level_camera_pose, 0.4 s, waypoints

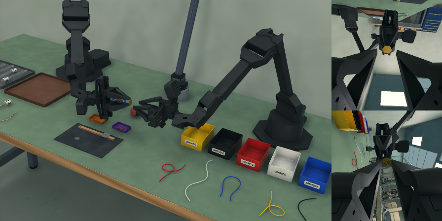R -86 646 1200, 88 -13 -46, -11 -99 6, 17. L -46 645 1182, -88 3 47, -47 3 -88, 35. Camera 794, 3 49 87, 100 -7 0
R478661550588487454489401506017 L489661546412503547453503412035

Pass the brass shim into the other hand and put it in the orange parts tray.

R478662550588487454489401506014 L482661549412503547453504412035
